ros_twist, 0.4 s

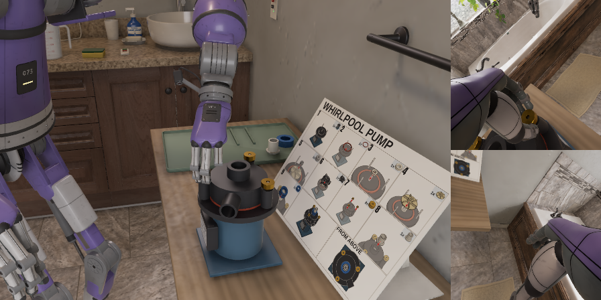R 392 -344 222, 0 0 -100, 100 0 0, 96, tips 15 -12 123, 21 106 124, 4 106 125, -13 107 122. L 489 12 204, 0 0 -100, -36 93 0, 23, tips 16 -26 124, 24 -64 124, 7 -65 125, -10 -43 56. Base. Camera 828 -571 596, -40 80 -45, 89 45 1

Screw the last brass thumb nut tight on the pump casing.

right_twist: {linear: {x: 0.000, y: 0.000, z: 0.000}, angular: {x: 0.00, y: 0.00, z: 0.00}}
right_gripper: {position: 0.096}
right_thumb: {thumb_x: 0.000, thumb_y: 0.000, thumb_z: 0.000}
right_index: {index_x: 0.000, index_y: 0.000, index_z: 0.000}
right_middle: {middle_x: 0.000, middle_y: 0.000, middle_z: 0.000}
right_ring: {ring_x: 0.000, ring_y: 0.000, ring_z: 0.000}
left_twist: {linear: {x: -0.003, y: 0.000, z: -0.002}, angular: {x: 0.01, y: 0.01, z: 0.53}}
left_gripper: {position: 0.027}
left_thumb: {thumb_x: -0.002, thumb_y: 0.005, thumb_z: -0.002}
left_index: {index_x: 0.000, index_y: 0.000, index_z: 0.000}
left_middle: {middle_x: 0.000, middle_y: -0.004, middle_z: 0.000}
left_ring: {ring_x: 0.000, ring_y: 0.000, ring_z: 0.000}
cmd_vel: {linear: {x: 0.000, y: 0.000}, angular: {z: 0.000}}
